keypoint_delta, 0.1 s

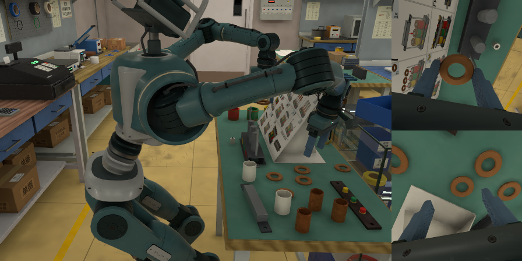R 376 439 942, -12 98 13, -72 0 -70, 74. L 254 352 1185, 0 100 0, -100 0 2, 50. Base. Camera 525, 0 37 93, 100 0 0

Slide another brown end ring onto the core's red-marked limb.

R500500500501500500500500501 L508497484505500498496500499 B500500500
